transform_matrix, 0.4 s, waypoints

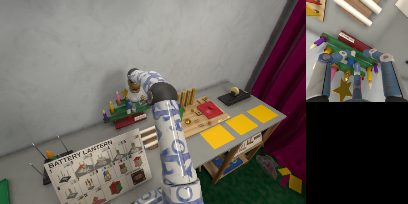R 702 -103 223, 20 0 -98, -2 100 -1, 36, tips 0 -26 146, 23 13 147, -22 13 146. Base. Camera 16 113 858, 68 -34 -65, -45 -89 0
matrix: -0.979 -0.022 0.204 0.702 -0.023 1.000 -0.001 -0.103 -0.204 -0.006 -0.979 0.223; gripper: 0.036; thumb: 0.000 -0.026 0.146; index: 0.023 0.013 0.147; middle: -0.022 0.013 0.146
base: 0.000 0.000 0.000

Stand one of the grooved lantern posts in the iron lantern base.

matrix: -0.979 -0.022 0.204 0.702 -0.023 1.000 -0.001 -0.103 -0.204 -0.005 -0.979 0.222; gripper: 0.035; index: 0.023 0.013 0.146; middle: -0.021 0.013 0.146
base: -0.001 -0.099 -0.003
